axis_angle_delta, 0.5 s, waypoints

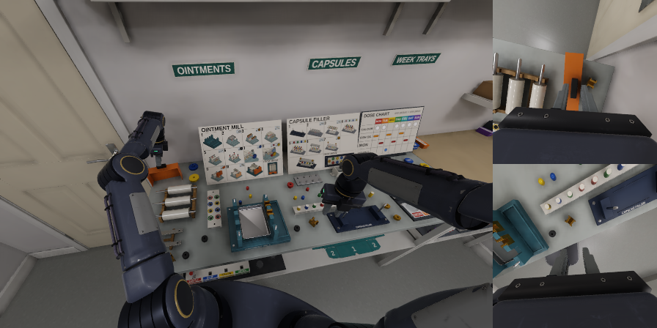R 412 -218 176, 0 0 -100, 0 -100 0, 30. L 574 548 137, -11 21 -97, 88 47 0, 24. Base. Camera 54 16 705, 71 13 -69, 18 -98 0

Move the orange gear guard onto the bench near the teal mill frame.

right position: 0.0 0.0 0.0
left position: 0.1 -0.1 -2.6
base: 0.0 0.0 0.0
